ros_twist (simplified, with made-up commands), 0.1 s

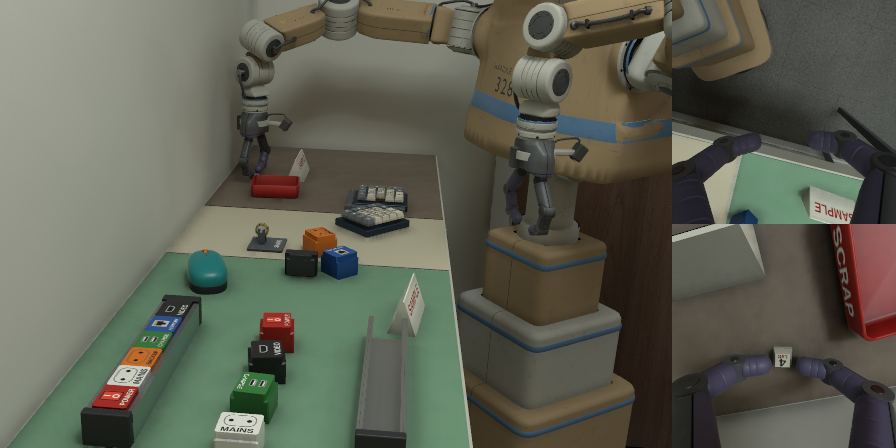R 462 -466 861, -1 0 -100, 77 64 0, 21, tips 0 -19 130, 0 18 131. L 338 276 948, 0 0 -100, 27 96 0, 39, tips 0 29 130, 0 -27 131. Base. Camera 1212 1174 1355, -48 -82 -32, -87 50 4

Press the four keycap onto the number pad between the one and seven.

right_twist: {linear: {x: 0.006, y: -0.002, z: -0.007}, angular: {x: 0.00, y: 0.00, z: 0.00}}
right_gripper: {position: 0.010}
right_thumb: {thumb_x: 0.000, thumb_y: 0.000, thumb_z: 0.000}
right_index: {index_x: 0.000, index_y: 0.000, index_z: 0.000}
left_twist: {linear: {x: 0.000, y: 0.000, z: 0.000}, angular: {x: 0.00, y: 0.00, z: 0.00}}
left_gripper: {position: 0.039}
left_thumb: {thumb_x: 0.000, thumb_y: 0.000, thumb_z: 0.000}
left_index: {index_x: 0.000, index_y: 0.000, index_z: 0.000}
cmd_vel: {linear: {x: 0.000, y: 0.000}, angular: {z: 0.00}}
